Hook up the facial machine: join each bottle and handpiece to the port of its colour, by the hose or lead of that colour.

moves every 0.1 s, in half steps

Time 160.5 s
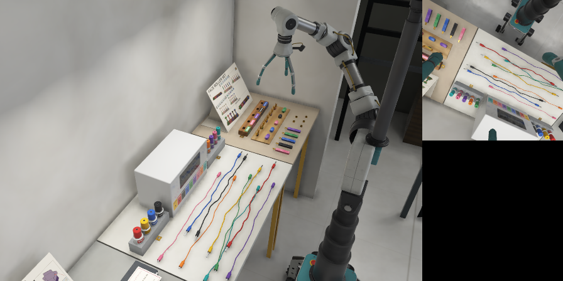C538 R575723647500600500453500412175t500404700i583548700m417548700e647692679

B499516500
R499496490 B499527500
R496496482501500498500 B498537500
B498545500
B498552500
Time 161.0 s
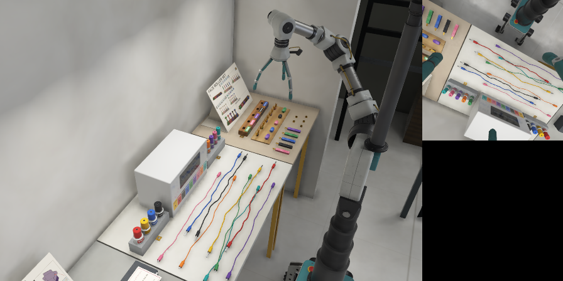C538 R569723633500600500453500412175t500404700i583548700m417548700e639691664

B498558500
B497563499
B497566499
B497569500
B497571500
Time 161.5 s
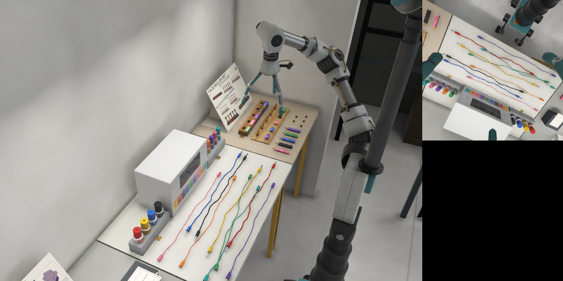C538 R554723602500600500452500412175t500404700i583548700m417548700e625691635

B497571500
B497569500
B497566500
B497562500
B498557500
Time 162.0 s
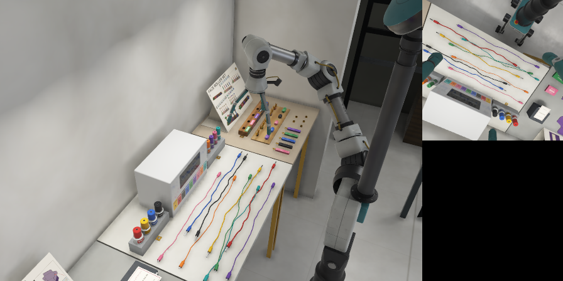C538 R538723570500600500452500412175t500404700i583548700m417548700e610691603

R504498502 B498550500
B498542500
B498533500
B499524500
B500514500
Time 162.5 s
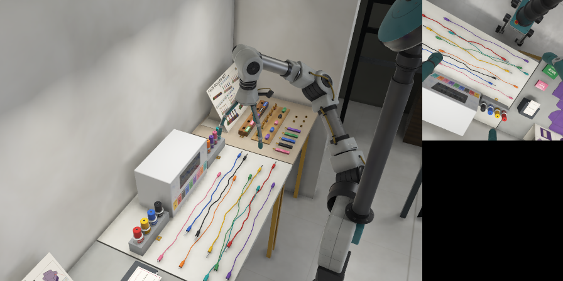C538 R529723551500600500452500412175t500404700i583548700m417548700e602692585

hold
hold
hold
hold
hold
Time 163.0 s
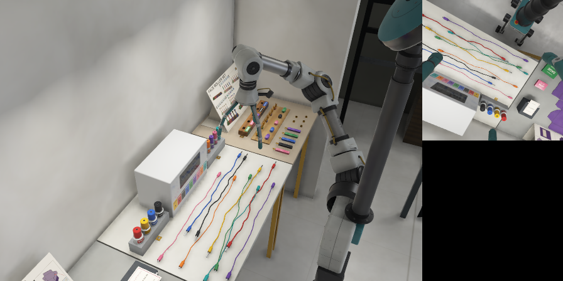C538 R530723552500600500452500412175t500404700i583548700m417548700e601692584

hold
R497498489t500504500i496498500m504498500 B500500500
R499498493t500509500i492495501m508495501
Rt500528506i474485507m526485507
Rt500531506i473484506m527484506
